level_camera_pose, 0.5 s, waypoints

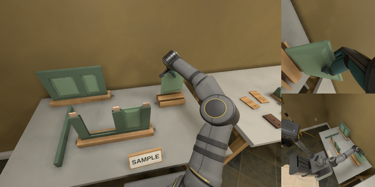R 201 454 663, 49 87 9, -18 0 98, 9, tips 13 27 105, 19 48 106, 4 49 105. Base. Camera 662, 0 67 74, 100 0 0
R550613416549587509482500598009t500500500i500500500m500500500 B500500500

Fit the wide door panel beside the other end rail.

R550613416549587509482500598000t501514496i499489496m500496498 B504595501
